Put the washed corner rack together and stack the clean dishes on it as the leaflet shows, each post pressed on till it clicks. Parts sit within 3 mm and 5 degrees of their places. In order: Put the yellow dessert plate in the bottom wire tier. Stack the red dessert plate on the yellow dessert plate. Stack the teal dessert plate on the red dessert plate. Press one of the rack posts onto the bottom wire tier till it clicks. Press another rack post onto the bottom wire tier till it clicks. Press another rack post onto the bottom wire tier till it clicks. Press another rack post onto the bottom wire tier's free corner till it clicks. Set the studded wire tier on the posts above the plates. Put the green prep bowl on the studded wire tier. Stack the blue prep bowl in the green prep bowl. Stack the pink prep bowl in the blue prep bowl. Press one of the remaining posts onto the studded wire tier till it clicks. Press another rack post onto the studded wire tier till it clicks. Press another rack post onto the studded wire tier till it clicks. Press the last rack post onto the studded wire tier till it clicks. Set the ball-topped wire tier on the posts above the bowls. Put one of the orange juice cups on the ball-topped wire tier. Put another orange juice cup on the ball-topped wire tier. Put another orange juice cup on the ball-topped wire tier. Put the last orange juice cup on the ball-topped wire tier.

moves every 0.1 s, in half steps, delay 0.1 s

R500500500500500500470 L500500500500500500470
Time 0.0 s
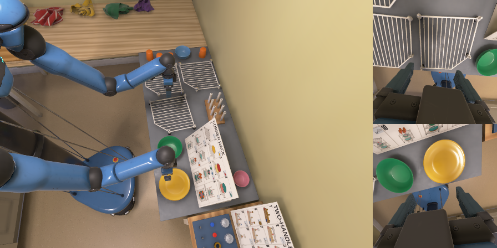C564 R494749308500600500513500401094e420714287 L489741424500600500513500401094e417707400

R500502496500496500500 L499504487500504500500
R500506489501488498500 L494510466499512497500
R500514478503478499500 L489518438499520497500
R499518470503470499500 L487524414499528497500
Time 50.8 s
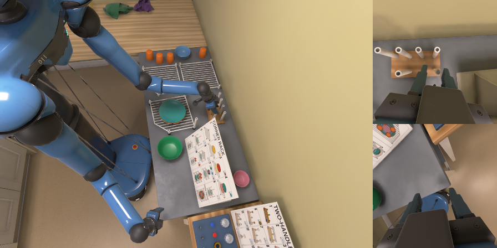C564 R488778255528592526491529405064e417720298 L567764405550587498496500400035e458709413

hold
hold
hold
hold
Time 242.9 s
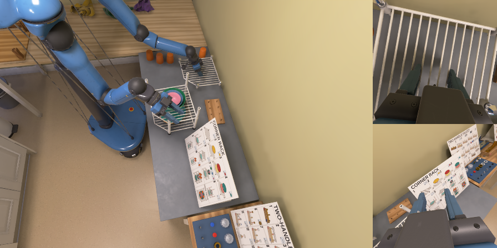C564 R508700356580550467461500408044e408727397 L545782497541591509521500402061e444713505

L485400469
L485398469
L483398468500498500500
L483396468
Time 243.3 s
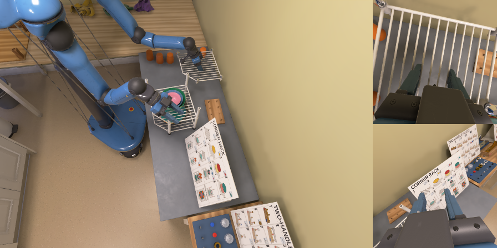C564 R508700355580550466461500408044e408727397 L541760490541591509522500402061e440715503

L483396468
L483396470
L483396468500498498500
L484398467
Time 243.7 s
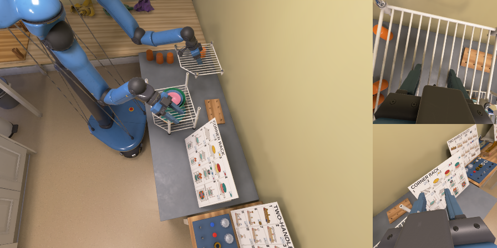C564 R507700356580550466461500408044e408727397 L537737483541591510523500403061e441714500

L477406457500498500500
L471416446
L462444428
L453472412
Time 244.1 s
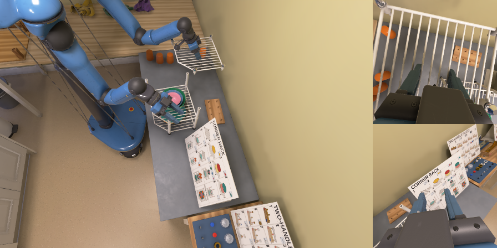C564 R508700356580550466461500408044e408727397 L531719473541591510524500403061e445709493

L448492407500498500500
L448500407
L448504407
L448506407500500500500
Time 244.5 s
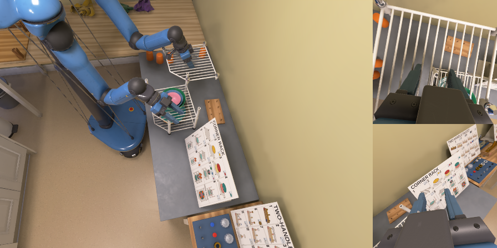C564 R507700355580550466461500408044e408727397 L520717452541591511525500403061e441709483

L448506409
L448504407
L448504407500500500500
L448504409
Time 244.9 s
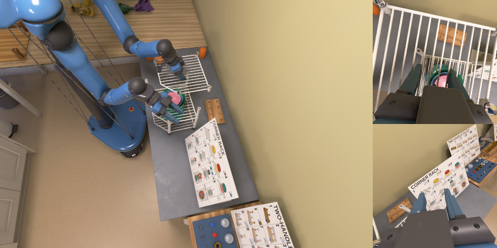C564 R508700356580550466461500408044e408727397 L509719431540591511526501403061e436707474

L450504416498500500500
L459506427
L472518452500500500500
L486526477
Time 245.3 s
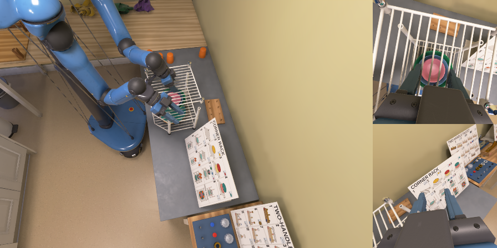C564 R507700355580550466461500408044e408727397 L499721414541591511527500404061e431704464

L495516493
hold
hold
hold
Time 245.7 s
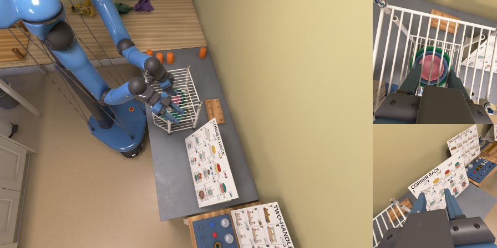C564 R508700356580550467461500408044e408727397 L498725412540591511527500404061e430704463

L498498500
hold
hold
L498496502
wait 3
L500510502
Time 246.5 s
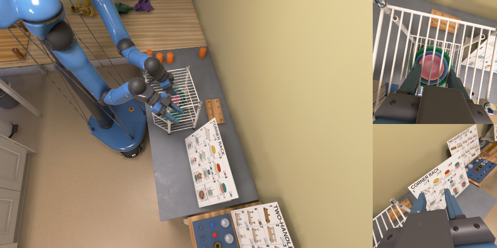C564 R507700356580550467461500408044e408727397 L497725412540591511527500404061e430704463

L501522504
L501522504
L500518502
L498516500
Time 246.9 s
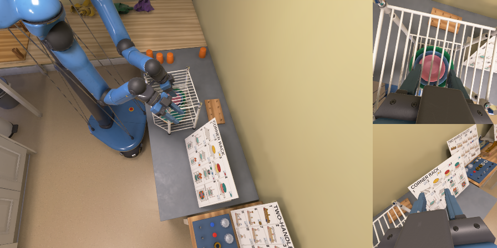C564 R507700355580550467461500408044e408727397 L498729412540591512527500404061e429705465

L498516500
L498516500
L498514500
hold
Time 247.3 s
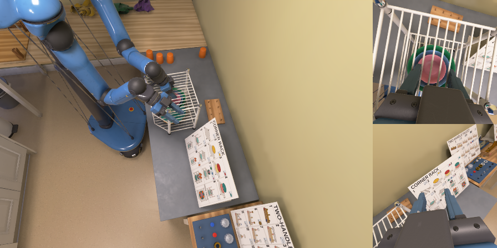C564 R507700355580550467461500408044e408727397 L498733412541591511526500404061e429706466

L498502502
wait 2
L500504502500500500510
L500504502500500500506
hold
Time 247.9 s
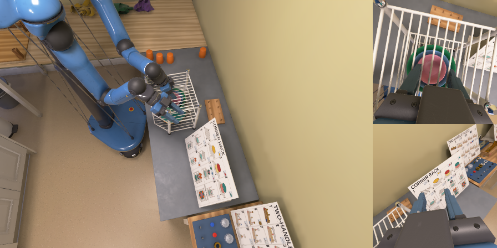C564 R507700356580550467461500408044e408727397 L498733412541591511526500404061e428707466

hold
L500502500
hold
L500486500
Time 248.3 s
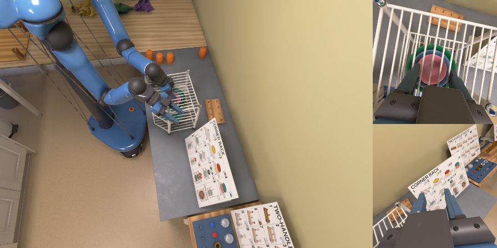C564 R507700356580550467461500408044e408727397 L498734412541591511526500404067e428707466

L500466500
L499456508498500500500
L496454522496498497500
L494456544496496491500
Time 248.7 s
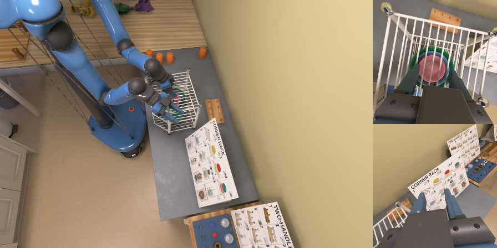C564 R507700355580550467461500408044e408727397 L498727414541591510526499404067e429706465

L493462570490494486500
L492470588487494483511
L490476598487492481500
L487488601491492484500
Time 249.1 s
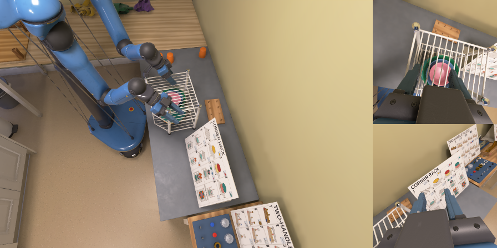C564 R507700355580550467461500408044e408727397 L496719430551586505530488405067e425714474

L487504601494492489500
L488522597499490494500
L487540593504490501500
L485552593506490503500
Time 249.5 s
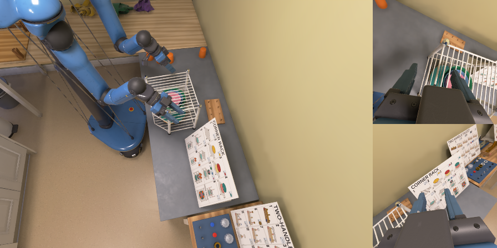C564 R507700356580550467461500408044e408727397 L493721452556582505535482408078e417723490

L485554591506492503500
L486554589505492505500
L486556589505492505500
L486556587505492505500
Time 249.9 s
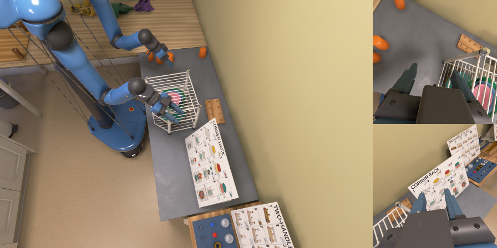C564 R507700356580550467461500408044e408727397 L490733472553584512541487410078e407728503

L486556587503492505500
L486556587504492503500
L484554587506492503500
L484554589505492505500
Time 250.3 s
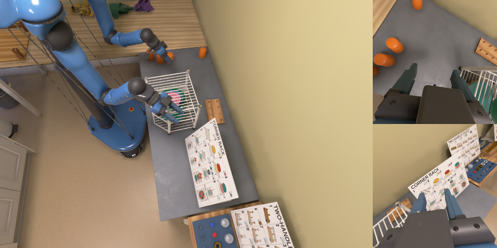C564 R507700356580550467461500408044e408727397 L487746492550585517546490412078e394730513

L486554587505492505500
L486556587506492503500
L486556587506492503500
L486554587506494503500
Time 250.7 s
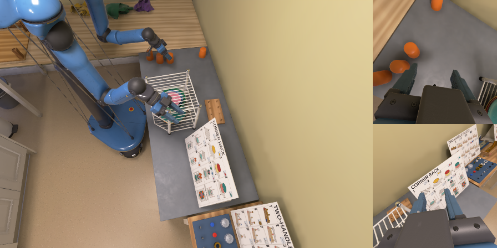C564 R507700356580550467461500408044e408727397 L484759511545586523552495415078e383729517

L484554587505494505500
L486546575504492503500
L492534555504494503500
L496522534
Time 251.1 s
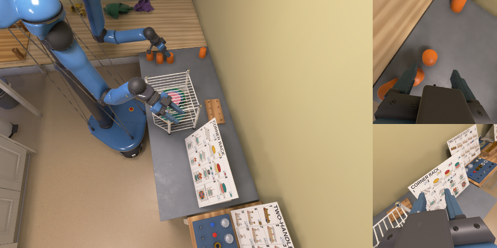C564 R507700356580550467461500408044e408727397 L480770529542587527556499417078e377729515

L499508514
L500500502
hold
hold
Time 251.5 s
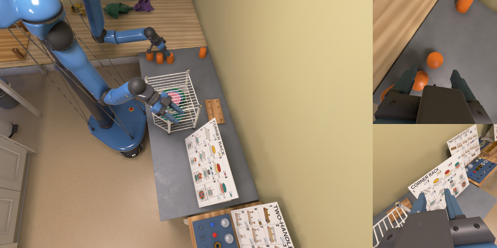C564 R507700356580550467461500408044e408727397 L480772532541587528557500417078e377728514

hold
hold
L502500500
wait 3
L507516505
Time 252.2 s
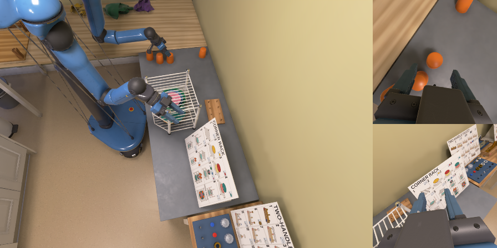C564 R507700356580550467461500408044e408727397 L480772532541587528557500418078e377729514

L514534511500498500500
L519550516
L523558518
L521556516
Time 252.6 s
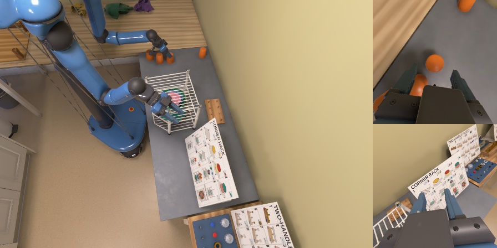C564 R507700356580550467461500408044e408727397 L483779534541587528557500418078e380729514

L518548511
L513536508
L509524508
hold
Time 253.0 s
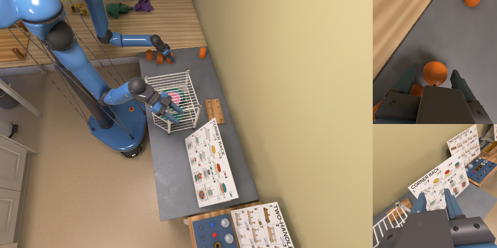C564 R507700356580550467461500408044e408727397 L488790537541587528557500418078e385729514

L500502500
L500500500500500498460
L500500500500500500460
L500498500500500500460
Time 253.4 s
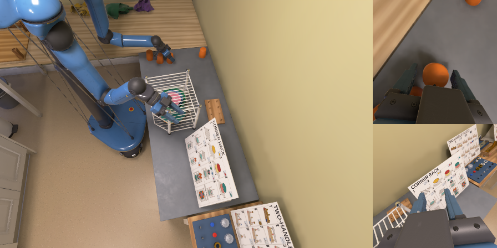C564 R507700356580550467461500408044e408727397 L488791537541587529557500418078e385730514

hold
L500500500
L500500500500500500460
L500500500500500500460
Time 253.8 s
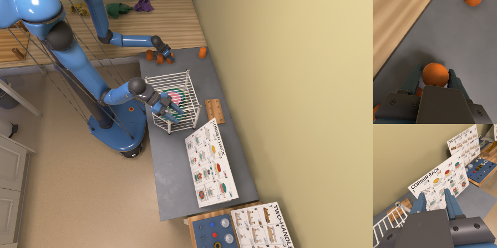C564 R507700356580550467461500408044e408727397 L488791537541587529557500418053e385730514

L500500500500500500490
L500496500500500500490
L500478500500500500490
L500458498
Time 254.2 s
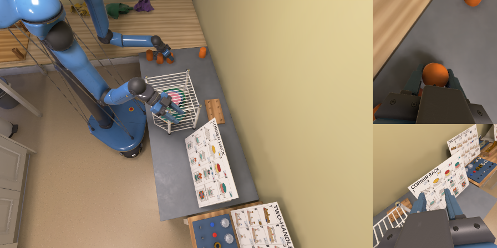C564 R507700356580550467461500408044e408727397 L488790537541587529557500418052e385730514

L501446494
L506440487
L519442465500508500500
L531444445500514500500
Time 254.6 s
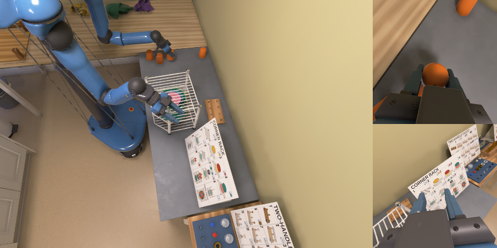C564 R507700356580550466461500408044e408727397 L489778535542586528557500418052e385730514

L539442430500516500500
L543440422500516500500
L543438421500518502500
L541436420500518502500
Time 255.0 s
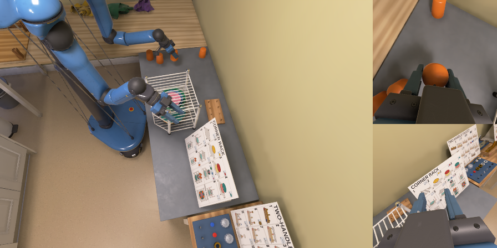C564 R507700356580550466461500408044e408727397 L498765519545586523546500411052e392730514

L541438420500516500500
L541438420500516500500
L543438421498518500500
L543438421498518500500
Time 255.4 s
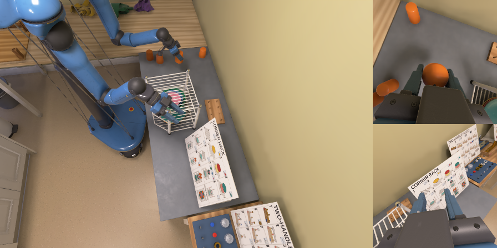C564 R507700356580550466461500408044e408727397 L507751501547587518534501406052e406729511

L541438420500516500500
L541436420500516500500
L541438420500518500500
L541438420500518500500
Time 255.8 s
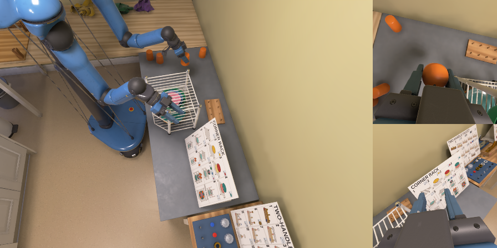C564 R507700356580550466461500408044e408727397 L517737483549587511521501402052e421724503

L541436420498516500500
L541436420498516500500
L539438420500518500500
L539438420500518500500
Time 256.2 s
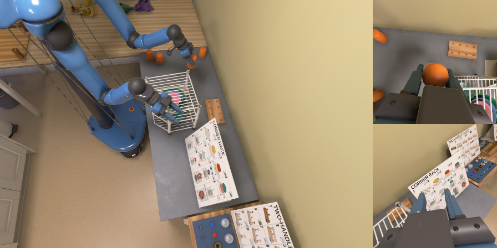C564 R507700356580550466461500408044e408727397 L526723465550587505508501400052e435716493

L538438417498518500500
L530442414498520500500
L509454408500520500500
L484466401500518500500
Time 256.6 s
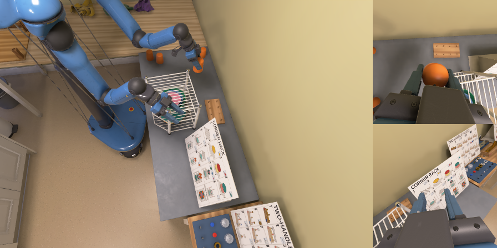C564 R508700356580550466461500408044e408727397 L534710446549587497494500400052e446705483

L461480403498516498500
L448492405498516498500
L442500406500518500500
L443500410500518502500
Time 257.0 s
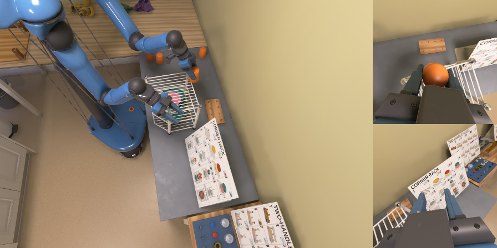C564 R507700355580550466461500408044e408727397 L525707424549587491481501402052e445700473

L450502420500516500500
L460504432498514500500
L474516454
L486526479
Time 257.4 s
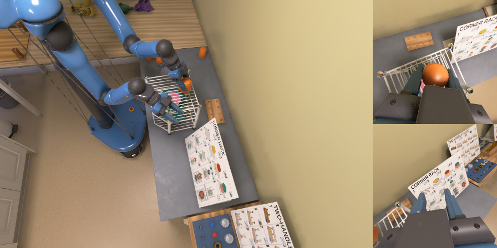C564 R507700355580550467461500408044e408727397 L514708407548587485470500405052e440699465

L495520495
hold
hold
hold
